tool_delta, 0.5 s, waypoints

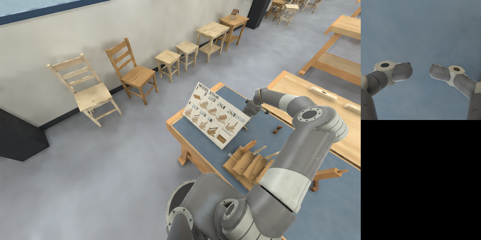R 555 820 586, 20 96 19, -69 28 -67, 24, tips 0 -24 158, 30 125 157, 0 23 160, -30 122 159. Base. Camera 867, 0 84 54, 100 0 0

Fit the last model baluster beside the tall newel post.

R500499490500500500501t500500500i500500500m500500500r500503497 B500500500
